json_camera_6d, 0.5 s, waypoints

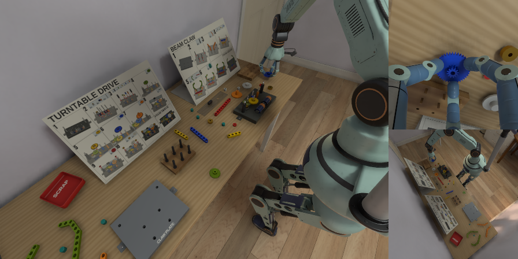R 416 -318 1011, 6 65 76, -71 57 -43, 34, tips 0 -24 146, 22 12 146, -22 13 146. Base. Camera 1355, -6 -65 -76
{"arm": {"position": [0.416, -0.318, 1.011], "rotation": [0.706, 0.511, -0.491, -0.706, 0.565, -0.426], "gripper": 0.034, "thumb": [0.000, -0.024, 0.146], "index": [0.022, 0.012, 0.146], "middle": [-0.022, 0.013, 0.146]}, "base": [0.000, 0.000, 0.000]}

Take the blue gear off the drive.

{"arm": {"position": [0.418, -0.301, 1.031], "rotation": [0.703, 0.514, -0.491, -0.709, 0.565, -0.422], "gripper": 0.019, "thumb": [0.000, -0.013, 0.141], "index": [0.006, 0.004, 0.139], "middle": [-0.006, 0.004, 0.139]}, "base": [0.000, 0.000, 0.000]}
